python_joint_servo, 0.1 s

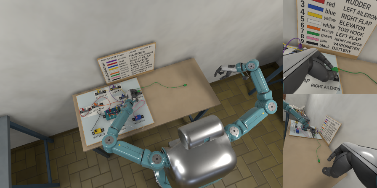R joints 101 81 -62 89 124 -81 -22, 474 -389 242, -4 31 -95, 75 64 18, 15, tips 15 26 124, 15 68 126, 7 44 74. L joints 92 55 -99 99 32 -20 124, 647 178 54, 27 -77 -57, -94 -34 0, 4, tips 17 -33 124, 16 -60 125, 7 -45 64. Torso joints 229. Base. Camera 28 336 1356, 41 -13 -90, -33 -94 -2
right.servo_j([1.757, 1.411, -1.090, 1.560, 2.169, -1.412, -0.391])
right.gripper.move(0.015)
right.move_thumb(0.015, 0.026, 0.124)
right.move_index(0.015, 0.068, 0.126)
right.move_middle(0.007, 0.044, 0.074)
left.servo_j([1.611, 0.958, -1.727, 1.720, 0.557, -0.352, 2.165])
left.gripper.move(0.004)
left.move_thumb(0.017, -0.033, 0.124)
left.move_index(0.016, -0.060, 0.125)
left.move_middle(0.007, -0.045, 0.064)
torso.move(0.229)
base.move(0.000, 0.000, 0.000)

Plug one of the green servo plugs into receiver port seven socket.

right.move_thumb(0.015, 0.025, 0.125)
left.servo_j([1.609, 0.957, -1.727, 1.718, 0.556, -0.352, 2.165])
left.gripper.move(0.000)
left.move_thumb(0.017, -0.040, 0.122)
left.move_index(0.017, -0.053, 0.123)
left.move_middle(0.007, -0.045, 0.063)
